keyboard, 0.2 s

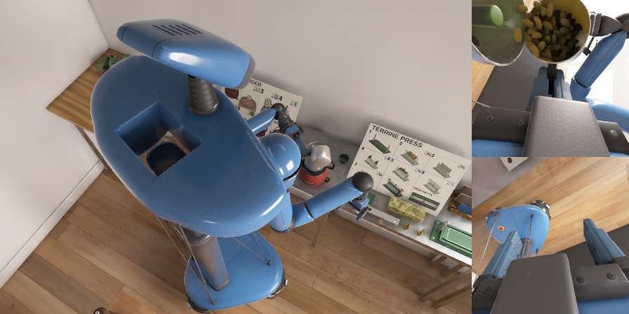R 386 1376 602, 0 100 0, 67 0 -74, 94. L 221 1304 829, 47 26 -84, -4 -95 -31, 11. Base. Camera 1549, -5 85 53, 100 6 0

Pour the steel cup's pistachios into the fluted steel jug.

L> f2 w5 k6 x11
